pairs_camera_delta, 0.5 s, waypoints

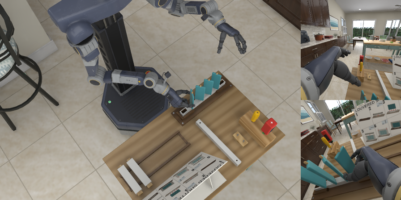R 213 -4 1795, 87 3 49, 21 88 -43, 40, tips 15 9 125, 15 84 126, 6 44 72, -10 40 63, -22 39 57. L 382 -233 1632, 8 97 25, -80 -9 60, 96, tips 15 12 123, 21 -106 124, 4 -106 125, -13 -107 122, -28 -104 102. Base. Camera 1779, -8 -41 -91

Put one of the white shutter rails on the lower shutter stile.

R: position x=-9 y=-1 z=-8 grip=-4 thumb thumb_x=+0 thumb_y=+3 thumb_z=+0 index index_x=+0 index_y=-4 index_z=+0 middle middle_x=+0 middle_y=+0 middle_z=+2 ring ring_x=+0 ring_y=+0 ring_z=+3 little little_x=+0 little_y=+0 little_z=+2 | L: position x=+0 y=+0 z=+0 thumb thumb_x=+0 thumb_y=+0 thumb_z=+0 index index_x=+0 index_y=+0 index_z=+0 middle middle_x=+0 middle_y=+0 middle_z=+0 | base forward=+0 left=+0 turn_left=+0.0
